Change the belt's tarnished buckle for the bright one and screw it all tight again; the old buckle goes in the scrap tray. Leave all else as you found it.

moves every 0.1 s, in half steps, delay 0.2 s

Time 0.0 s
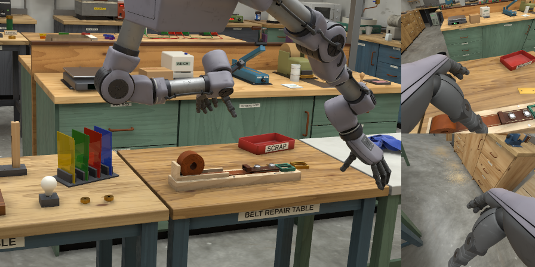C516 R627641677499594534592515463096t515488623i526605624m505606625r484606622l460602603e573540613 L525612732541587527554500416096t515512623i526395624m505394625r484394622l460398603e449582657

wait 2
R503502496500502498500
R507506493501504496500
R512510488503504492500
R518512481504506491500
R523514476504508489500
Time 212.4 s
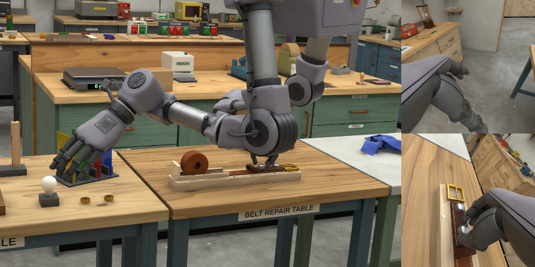C516 R561657747500600500600500492027t516526625i522567626m505569625r488542557l472540551e581584687 L438612582456587521544500590096t515512623i526395624m505394625r484394622l460398603e541582554

R500500500502386500500i500499500r500500504l500499504
R502500498502382500500l500499504
R502500498502384500500
R502500500502386500500r500500501
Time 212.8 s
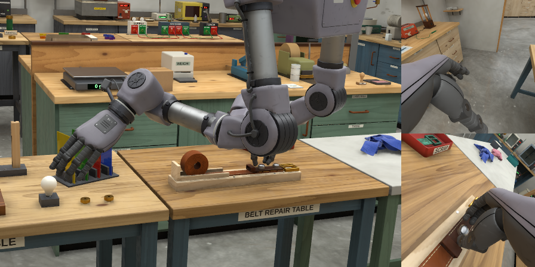C516 R561657747500600499573500568031t516524625i523570626m505570625r489540565l473538557e595586671 L438612582456587521544500590096t515512623i526395624m505394625r484394622l460398603e541582554

R500500498502384502500
R500498500500384502500
R502498500500390502500
R502498502500394502500
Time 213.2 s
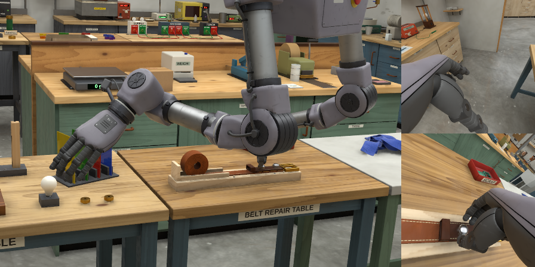C516 R561657746501600500501500600030t516524625i522570626m505569625r489540566l473538560e614583666 L438612582456587522545500590096t515512623i526395624m505394625r484394622l460398603e541582554

R504498501500404502500
R504500501500406502500
R502500502500406502500
R500500502498406502500
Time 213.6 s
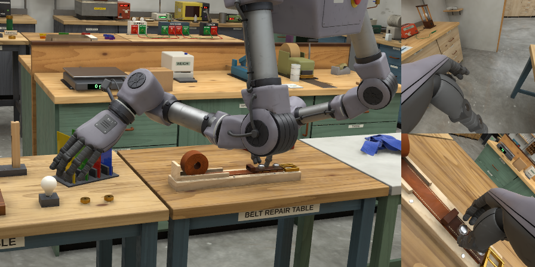C516 R561657746501600500433501574030t516524625i522570626m505569625r489540566l473538560e629577674 L438612582456587522545500590096t515512623i526395624m505394625r484394622l460398603e541582554

R500498502498404502500
R500496502498400502500
R499496504498392502500
R499496504496388499500
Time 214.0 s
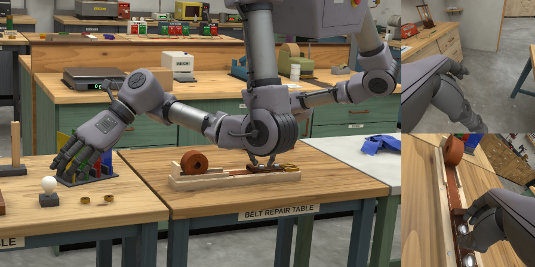C516 R562658746501600501401501517030t516524625i522570626m505569625r489540566l473538560e633571691 L438612582456587522545500590096t515512623i526395624m505394625r484394622l460398603e541582554

R497496504496386499500
R499498504496384499500
R497498504498384500500
R498498502498384500500
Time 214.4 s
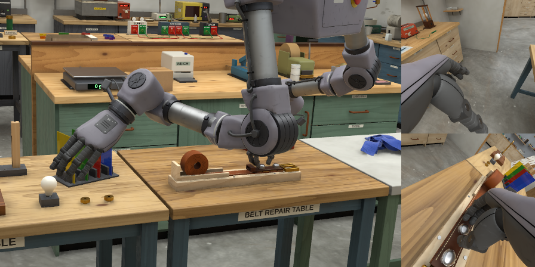C516 R562658746501600502418501442030t516524625i522570626m505569625r489540566l473538560e621572705 L438612582456587521544500590096t515512623i526395624m505394625r484394622l460398603e541582554

R498500500498384498500
R498504502499384496500
R498506500499388496500
R498506500499406496500
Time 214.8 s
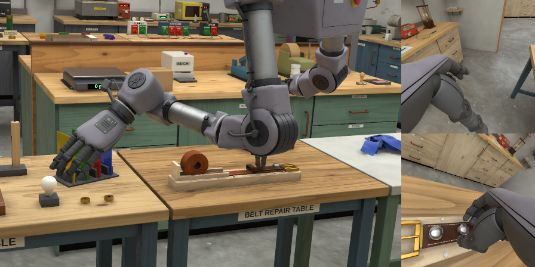C516 R562658747499600501486501401030t516524625i522570626m505569625r489540566l473538560e597575708 L438612582456587521544500590096t515512623i526395624m505394625r484394622l460398603e541582554

R500504500499432496500
R500502500500462498500
R498500502500486498500
hold
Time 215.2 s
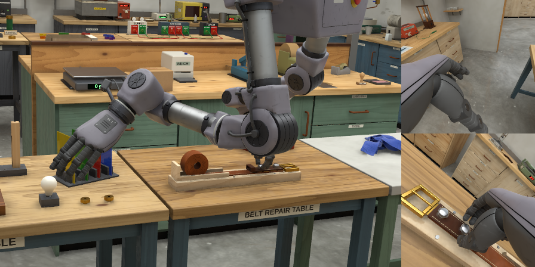C516 R561659747499600500551500414030t516524625i522570626m505569625r489540566l473538560e581577704 L438612582456587521544500590096t515512623i526395624m505394625r484394622l460398603e541582554

hold
R500502500t499503500i500496500m500498500
R502506500t499505500i499493500m500495500
Rt500505500i499493500m500495500
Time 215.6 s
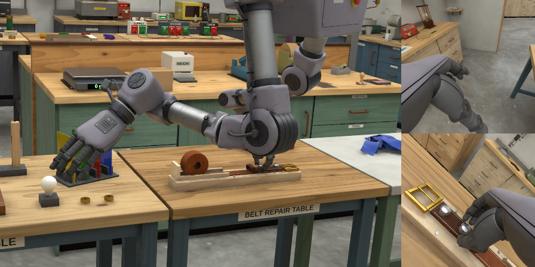C516 R561659747500600500556500417030t516524625i522569626m505569625r489540566l473538560e579578704 L438612582456587521544500590096t515512623i526395624m505394625r484394622l460398603e541582554

Rt500505500i499493499m500495500
Rt500505500i500498499m500495500
Rt500501499i500497499m500499499
Rt501505498i500495499m500498499r500500499l500500499
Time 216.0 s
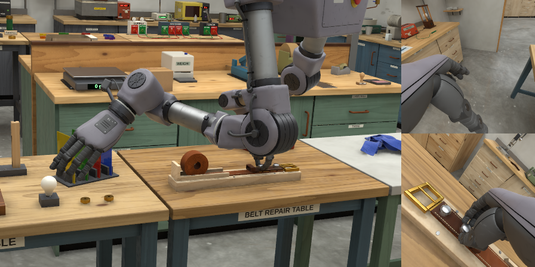C516 R561660747500600500556500417019t515529625i522563626m505564626r489540566l473538560e579577704 L438612582456587521544500590096t515512623i526395624m505394625r484394622l460398603e541582554

R500500500502504500500t501509497i499493498m500496498r500500497l500500497
R500500500502528500500
R500500500500556500500r500500497l500500498
R502500500500584502500t501509498r500500497l500500498
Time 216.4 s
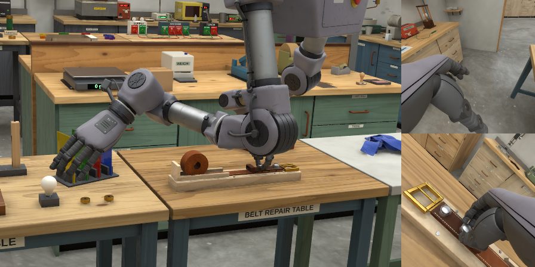C516 R561660747500600501554501416017t515530624i522562626m505563625r489540564l473538558e579578704 L438612582456587521544500590096t515512623i526395624m505394625r484394622l460398603e541582554

R502500500500604502500t501510497m500496498r500500497l500500498
R502500500500612502500t502511497i499493498m500495498r500500497l500500498
R500498500500614502500t502512497m500494498r500501497l500500498
R500498498500616502500r500501497l500501498
